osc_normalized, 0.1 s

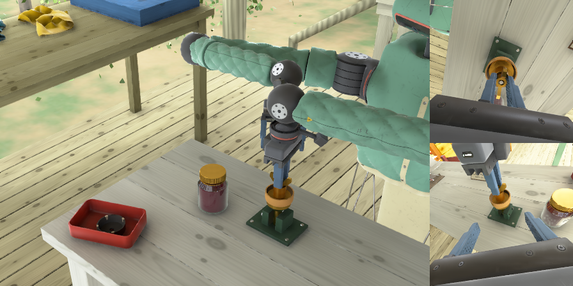R 625 -95 167, 64 52 -56, 63 -78 0, 89. L 725 -13 147, 0 0 -100, 96 26 0, 20. Camera 1557 631 902, -58 -61 -53, -72 69 0

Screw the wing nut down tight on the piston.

[0.000, 0.001, 0.000, 0.000, 0.000, 0.000, -0.61, -0.003, -0.003, -0.001, 0.001, -0.001, -0.257, 1.00]
